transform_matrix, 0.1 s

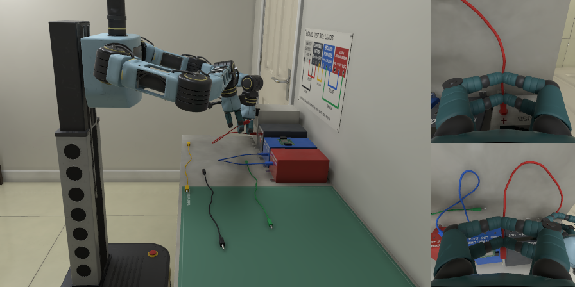R 471 -57 114, 23 10 -97, -1 99 10, 0, tips 19 -6 107, 19 3 105, -19 6 108, -19 -6 108. L 526 102 37, -11 1 -99, 5 100 0, 0, tips 19 4 109, 19 -6 109, -19 -6 108, -19 6 108. Base. Camera 292 -1371 509, 8 94 -33, 100 -7 3
right matrix: -0.973 -0.015 0.230 0.471 0.010 0.994 0.105 -0.057 -0.230 0.104 -0.968 0.114; gripper: 0.000; thumb: 0.019 -0.006 0.107; index: 0.019 0.003 0.105; middle: -0.019 0.006 0.108; ring: -0.019 -0.006 0.108
left matrix: -0.993 0.046 -0.109 0.526 0.046 0.999 0.007 0.102 0.110 0.002 -0.994 0.037; gripper: 0.000; thumb: 0.019 0.004 0.109; index: 0.019 -0.006 0.109; middle: -0.019 -0.006 0.108; ring: -0.019 0.006 0.108
base: 0.000 0.000 0.000

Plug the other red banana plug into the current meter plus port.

right matrix: -0.973 -0.014 0.228 0.472 0.010 0.994 0.104 -0.057 -0.229 0.104 -0.968 0.113; thumb: 0.019 0.004 0.098; index: 0.019 -0.011 0.094; middle: -0.019 -0.011 0.091; ring: -0.019 0.011 0.091
left matrix: -0.993 0.044 -0.106 0.528 0.043 0.999 0.006 0.102 0.106 0.001 -0.994 0.038; thumb: 0.019 -0.009 0.097; index: 0.019 0.013 0.090; middle: -0.019 0.009 0.092; ring: -0.019 -0.010 0.092
